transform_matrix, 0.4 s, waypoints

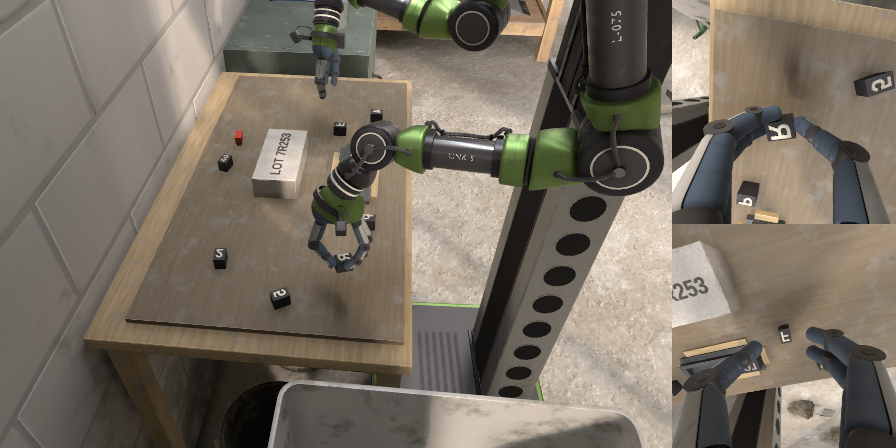R 389 -293 145, 0 0 -100, -18 -98 0, 48, tips 0 -33 145, 12 32 147, -12 32 147. L 324 211 74, -7 20 -98, 100 4 -7, 19, tips 0 18 144, 12 -11 144, -12 -24 147. Base. Camera 291 886 804, 5 -72 -69, -100 -6 0
right matrix: 0.984 -0.177 -0.002 0.389 -0.177 -0.984 -0.002 -0.293 -0.002 0.003 -1.000 0.145; gripper: 0.048; thumb: 0.000 -0.033 0.145; index: 0.012 0.032 0.147; middle: -0.012 0.032 0.147
left matrix: -0.028 0.997 -0.073 0.324 0.979 0.042 0.199 0.211 0.201 -0.066 -0.977 0.074; gripper: 0.019; thumb: 0.000 0.018 0.144; index: 0.012 -0.011 0.144; middle: -0.012 -0.024 0.147
base: 0.000 0.000 0.000

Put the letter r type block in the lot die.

right matrix: 0.984 -0.177 -0.003 0.389 -0.177 -0.984 -0.003 -0.294 -0.002 0.003 -1.000 0.145
left matrix: 0.284 0.949 -0.137 0.322 0.945 -0.253 0.206 0.044 0.160 -0.188 -0.969 0.099; gripper: 0.004; thumb: 0.000 0.009 0.141; middle: -0.012 -0.011 0.144
